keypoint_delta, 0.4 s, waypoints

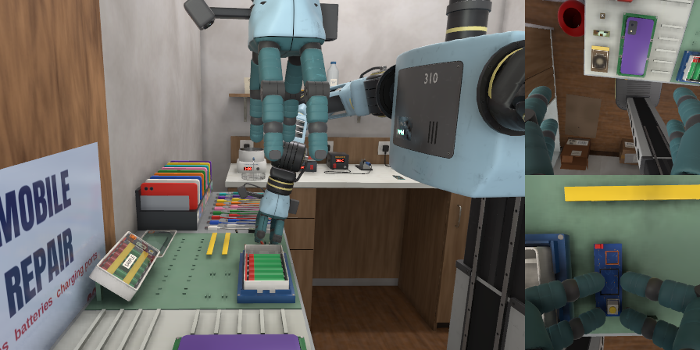R 7 337 833, -24 97 0, -2 0 100, 11, tips 18 -14 109, 19 14 109, -19 14 109, -19 -14 109. L 20 37 372, 0 100 0, -12 0 99, 112, tips 19 66 131, 19 -66 131, -19 -66 131, -19 66 131. Base. Camera 351, 0 20 98, 100 -1 0

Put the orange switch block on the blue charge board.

R499475512499501498509502509t500497500i500503500m500503500r500497500 L500500500 B500500500
